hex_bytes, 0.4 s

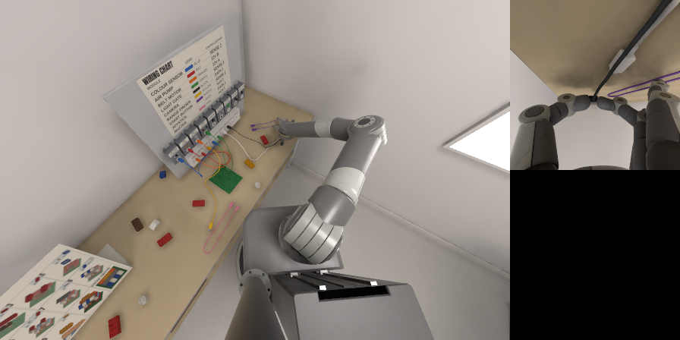R 237 893 789, 25 71 66, -87 -13 47, 9, tips 0 -20 159, 30 103 173, 0 13 160, -30 102 174. Base. Head -4 62. Camera 925, 0 88 47, 100 0 0

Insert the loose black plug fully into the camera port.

76581775D800800800FFF80078F8478007E28138008938738007F08137FF8007FE800800
